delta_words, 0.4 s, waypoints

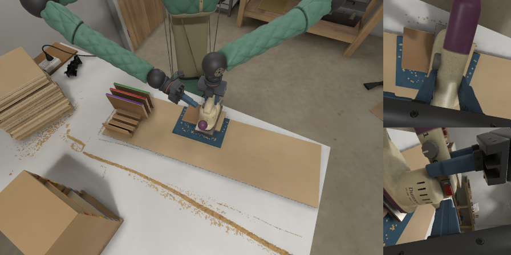R -7 697 512, 81 22 -54, 19 -97 -12, 0. L 67 709 540, 1 100 -1, 94 -1 -35, 34. Base. Camera 1669, -3 87 49, 100 3 0

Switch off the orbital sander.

R left 10 away 4 L left 10 down 6 away 6 tipaway 1 close 10 B500500500
